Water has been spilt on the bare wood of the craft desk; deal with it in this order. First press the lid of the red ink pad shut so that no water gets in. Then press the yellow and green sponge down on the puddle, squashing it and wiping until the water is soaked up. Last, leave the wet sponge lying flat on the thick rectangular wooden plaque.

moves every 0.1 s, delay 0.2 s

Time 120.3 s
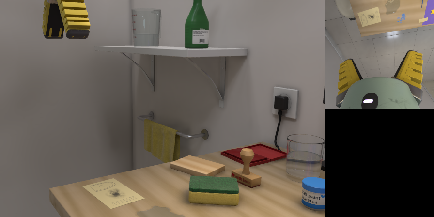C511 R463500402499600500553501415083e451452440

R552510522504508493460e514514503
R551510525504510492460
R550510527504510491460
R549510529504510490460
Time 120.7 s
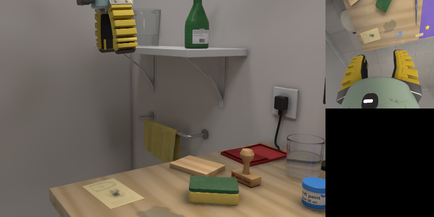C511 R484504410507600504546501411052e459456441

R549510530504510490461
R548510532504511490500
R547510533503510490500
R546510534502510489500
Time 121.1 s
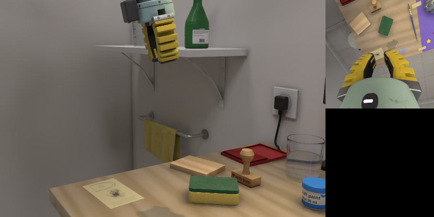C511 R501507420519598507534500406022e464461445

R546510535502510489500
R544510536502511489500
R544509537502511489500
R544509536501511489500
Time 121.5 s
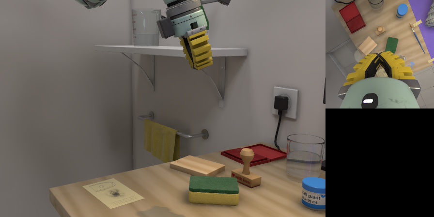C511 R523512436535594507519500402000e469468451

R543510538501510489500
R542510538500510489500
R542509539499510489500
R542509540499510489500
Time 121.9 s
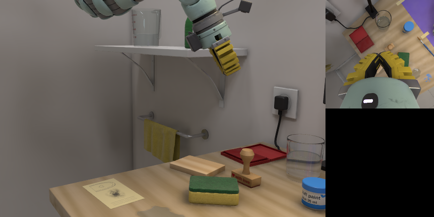C511 R540516451548587503504501400000e476475460

R541510540499511490500
R535508535499509491500
R527505526498507493500
R515504515498504495500
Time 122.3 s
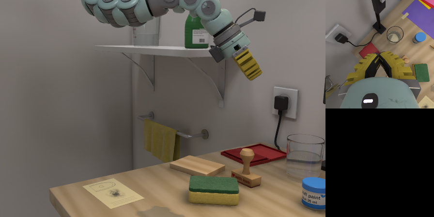C511 R557520467560580495490501400000e484481473

hold
hold
hold
hold
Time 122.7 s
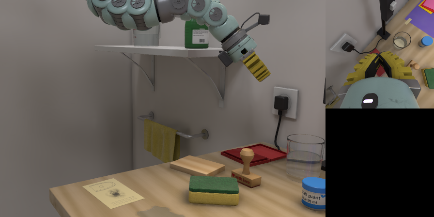C511 R563522473564577491486500401000e489483480

hold
hold
R500500499
R500500499500501500500
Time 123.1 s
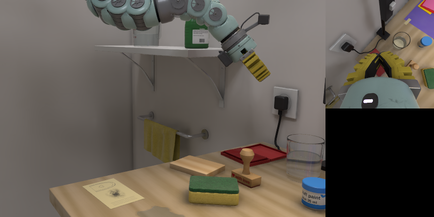C511 R562521472564576491486500401000e489483480

hold
hold
hold
R500504500e501504501
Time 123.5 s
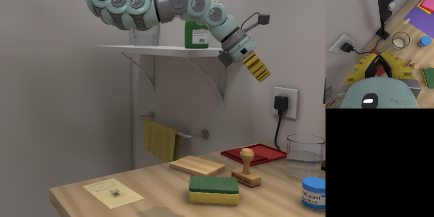C511 R562521472564576490485500401000e489483480

R500510500e501510501
R500518500e501517500
R500524500e500522500
R500527500e500525501
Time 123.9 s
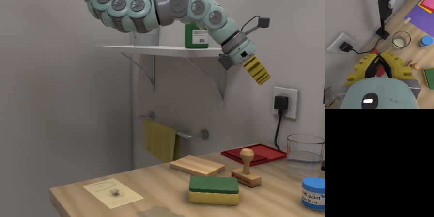C511 R563524472564576490485500401000e489485481

R500526500e500524501
R500523500e500523500
R500523500e500523500
R500523499e500523500
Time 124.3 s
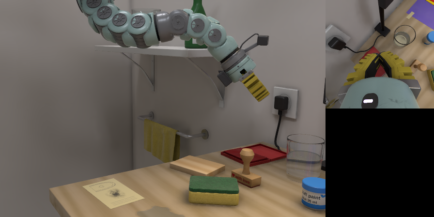C511 R563535472564576490485500401000e489494481

R500522500e500522500
R500521500e500522500
R500522500e500522500
R500522499e500522500
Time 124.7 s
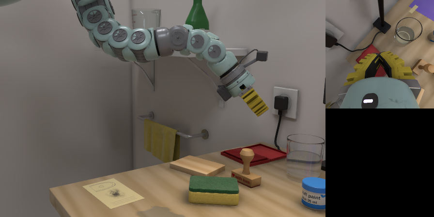C511 R563544472564576490485500401000e489503481

R500521500e500521500
R500520500e500521500
R500517500e500520499
R500511500e500515498
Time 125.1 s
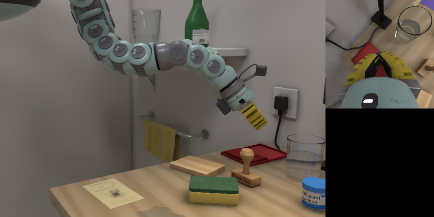C511 R563553472564576490485500401000e489512481

Re500507499
hold
hold
hold
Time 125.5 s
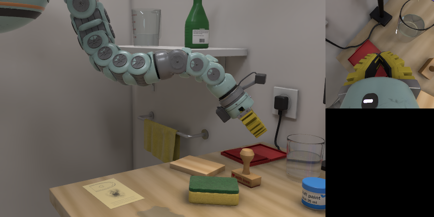C511 R563556472564576490485500401000e489518480

hold
R500501500
hold
hold
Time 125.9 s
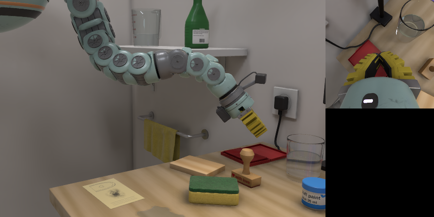C511 R563557472564576490485500401000e489518480

hold
hold
hold
R504503508500498500500
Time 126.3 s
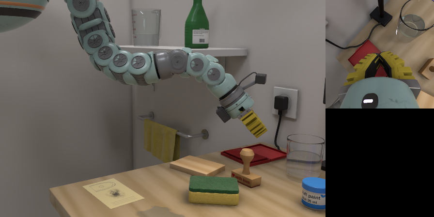C511 R563557472564576490485500401000e489518480

R510507516500496500500
R517511526500495500500
R520515529500494500500
R520519530500493500500
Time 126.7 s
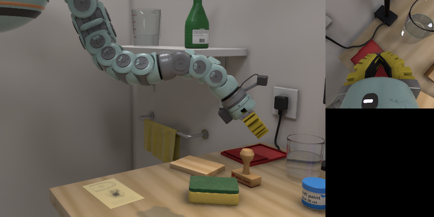C511 R565559476564577493488500401000e490519482

R516524526500494501500
R510522517499495500500
R505516509
R500510501499498500500
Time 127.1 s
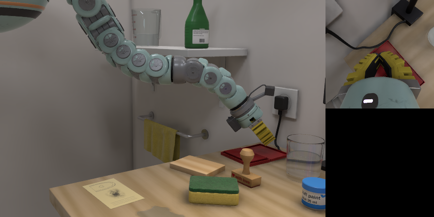C511 R573567487564577499497501400000e499519491

hold
hold
hold
hold
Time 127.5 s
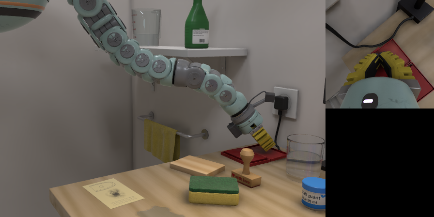C511 R573571488564577499500500400000e500520493

hold
R500501500
R500503500
R500504500
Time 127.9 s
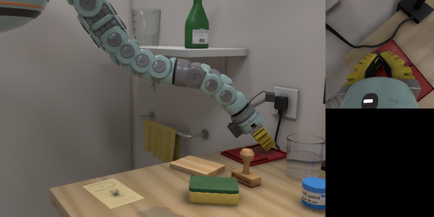C511 R573571488564577499499500400000e500520493

R500505500
R500505500
R500505500
R500505500
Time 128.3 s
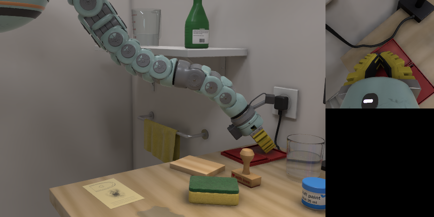C511 R573572488564577499500500400000e501520494

R500506500
R499500500
hold
hold
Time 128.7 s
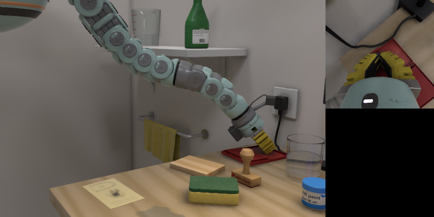C511 R574573488564577499499500400000e502520494

hold
hold
hold
R499503500
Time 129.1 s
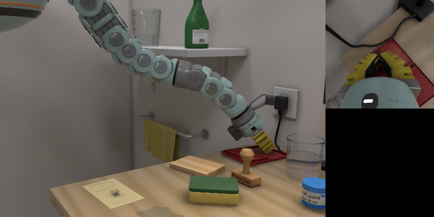C511 R573573488564577499499500400000e501520494

R499505500
R496505503500495500500
R492504507500490500500
R487504511500485501500
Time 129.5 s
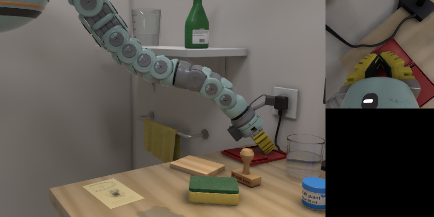C511 R573573488564577500500500400000e501520494

R485505513500483501500
R484505514500482501500
R484505514500482500500
R484505514500482501500
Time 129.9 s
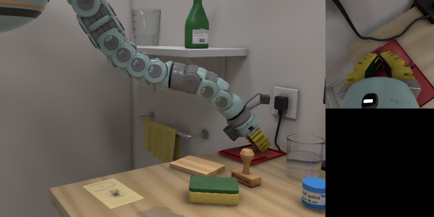C511 R570573492564576512519499402000e498522492

R485504514501482501500
R487505512501484501500
R489504510500487501500
R492504506500492501500
